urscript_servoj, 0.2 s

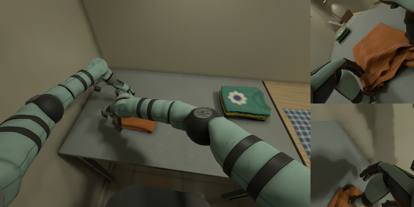R joints 83 -12 -90 42 82 -31 6, 451 275 33, 19 6 -98, 21 97 10, 50, tips 13 8 105, 18 71 106, 3 71 105. L joints 59 39 -46 44 123 -86 -56, 583 250 33, -1 5 -100, -11 99 5, 51, tips 13 -8 104, 18 -71 105, 3 -71 105. Torso joints 274. Base. Head 8 46. Camera 122 14 595, 62 9 -78, 14 -99 -1
servoj([1.4453, -0.2134, -1.5690, 0.7294, 1.4350, -0.5347, 0.0968]) # right
rq_move(95) # right
set_thumb([0.013, 0.008, 0.105]) # right
set_index([0.018, 0.071, 0.106]) # right
set_middle([0.003, 0.071, 0.105]) # right
servoj([1.0360, 0.6751, -0.8031, 0.7651, 2.1535, -1.5014, -0.9830]) # left
rq_move(95) # left
set_thumb([0.013, -0.008, 0.104]) # left
set_index([0.018, -0.071, 0.105]) # left
set_middle([0.003, -0.071, 0.105]) # left
set_torso([0.274])
set_base([0.000, 0.000, 0.0000])
set_head([0.1392, 0.8033])

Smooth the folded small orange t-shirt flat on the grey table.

servoj([1.4442, -0.2280, -1.5625, 0.7060, 1.4442, -0.5334, 0.0774]) # right
rq_move(96) # right
set_thumb([0.012, 0.008, 0.105]) # right
set_index([0.018, 0.071, 0.105]) # right
servoj([1.0383, 0.6798, -0.8062, 0.7643, 2.1481, -1.5055, -0.9759]) # left
rq_move(94) # left
set_thumb([0.013, -0.007, 0.104]) # left
set_base([0.000, 0.000, -0.0003])
set_head([0.1377, 0.8033])
